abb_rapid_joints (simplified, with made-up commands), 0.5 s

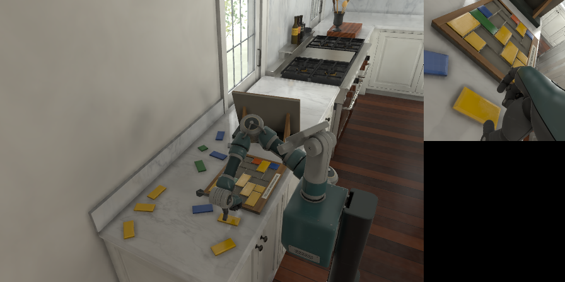R joints 110 15 -119 116 -82 99 -2, 405 -59 50, -1 0 -100, 10 -100 0, 33, tips 16 14 109, 15 80 111, 6 43 74, -10 40 66, -22 39 59. Torso joints 711. Base. Camera -98 814 1110, 45 -70 -55, -86 -51 -6
MoveAbsJ [110.0,15.4,-118.7,116.0,-82.2,98.6,-2.1], v10, fine, tool0;
g_MoveTo 32.9;
Set_thumb [15.6,13.7,109.3];
Set_index [15.2,79.9,110.6];
Set_middle [6.4,43.3,74.0];
Set_ring [-10.2,40.2,65.8];
Set_little [-21.6,39.3,59.3];
Set_torso [710.8];
Set_base [0.0,0.0,0.0];

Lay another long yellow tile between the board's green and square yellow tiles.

MoveAbsJ [108.5,14.9,-119.4,115.5,-83.8,97.6,-1.6], v30, fine, tool0;
g_MoveTo 33.1;
Set_thumb [15.2,13.8,109.7];
Set_index [15.5,79.6,110.2];
Set_middle [6.4,43.7,73.8];
Set_ring [-10.2,40.1,65.8];
Set_little [-20.9,38.6,58.6];
Set_base [0.0,-0.2,0.0];
